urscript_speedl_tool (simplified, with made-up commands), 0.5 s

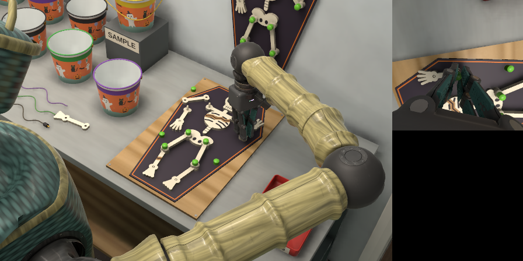R 182 1012 1036, 6 99 -11, -87 0 -49, 10. Camera 1057, 3 70 71, 100 -5 0

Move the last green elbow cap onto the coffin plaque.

speedl(in_tool([0.026, 0.011, -0.024, 0.00, -0.20, 0.00]), a=5)
rq_move(254)
